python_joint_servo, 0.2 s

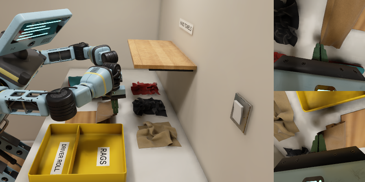R joints 130 25 -84 84 88 -95 -31, 603 -116 85, 12 1 -99, -99 1 -12, 1. L joints 132 22 -87 83 89 -93 -28, 598 96 81, 12 1 -99, -99 0 -12, 2. Torso joints 277. Base. Camera 562 -1191 661, 12 91 -40, 99 -11 5
right.servo_j([2.272, 0.434, -1.466, 1.465, 1.538, -1.650, -0.537])
right.gripper.move(0.001)
left.servo_j([2.301, 0.385, -1.517, 1.457, 1.558, -1.630, -0.495])
left.gripper.move(0.002)
torso.move(0.277)
base.move(0.000, 0.000, 0.000)

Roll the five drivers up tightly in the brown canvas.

right.servo_j([2.237, 0.423, -1.476, 1.438, 1.521, -1.630, -0.555])
right.gripper.move(0.004)
left.servo_j([2.263, 0.375, -1.527, 1.429, 1.539, -1.608, -0.514])
left.gripper.move(0.004)
